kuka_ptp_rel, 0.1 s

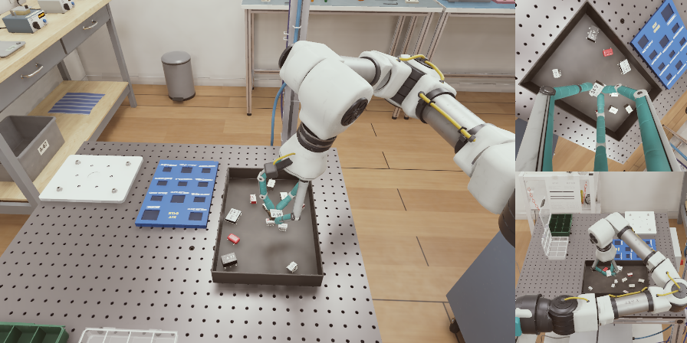R joints 89 81 -60 125 -93 103 -61, 430 -349 977, 25 -11 -96, 19 -97 16, 16, tips 0 -25 199, 8 4 199, -8 4 200. Torso joints 262. Base. Camera 452 94 1482, 3 -74 -67, -100 -4 1

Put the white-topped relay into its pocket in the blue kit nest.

PTP_REL {A1 -0.37, A2 -1.01, A3 0.01, A4 -2.23, A5 -1.11, A6 -0.80, A7 -0.20}
GRIP(12.4)
